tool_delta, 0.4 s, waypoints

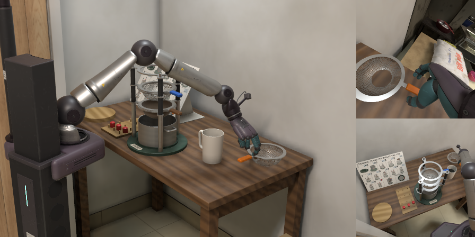R 288 841 1835, 9 98 19, 63 9 -77, 57, tips 14 11 124, 24 83 125, 7 83 125, -10 40 66, -22 39 59. Base. Camera 937, 0 36 93, 100 -1 0

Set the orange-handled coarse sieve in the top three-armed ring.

R495502525500500501485t501507500i500491500m500491500r500500500l500500500 B500500500
